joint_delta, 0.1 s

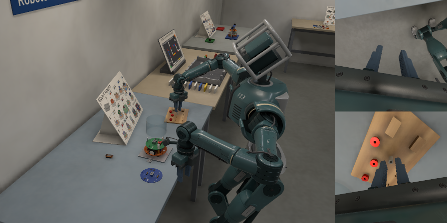R joints 102 74 -120 102 -91 72 77, 411 -412 897, -1 -1 -100, -77 -64 1, 19. L joints 119 83 -113 118 -84 94 -2, 358 379 1022, -1 0 -100, -60 -80 1, 37. Torso joints 414. Base. Camera 379 1327 1819, 5 -88 -48, -100 -7 4

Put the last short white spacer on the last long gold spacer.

R485495495494494480502500 L500500500500500501500500 B500500500
